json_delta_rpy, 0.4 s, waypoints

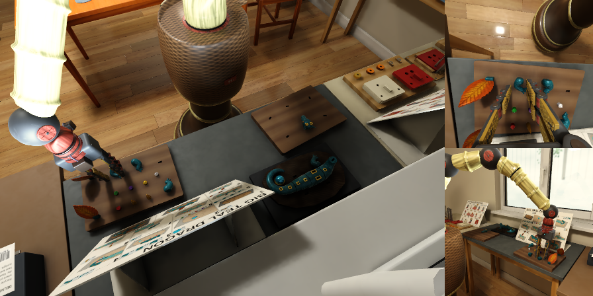R 359 -567 44, 1 14 -99, 7 99 14, 36. Camera 806 -441 694, -43 27 -86, 56 83 -2

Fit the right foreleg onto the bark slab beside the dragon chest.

{"arm": {"position": {"x": 0.0, "y": 0.1, "z": -0.1}, "rotation": {"roll": -0.2, "pitch": 0.0, "yaw": -0.7}, "grip": 0.14}}
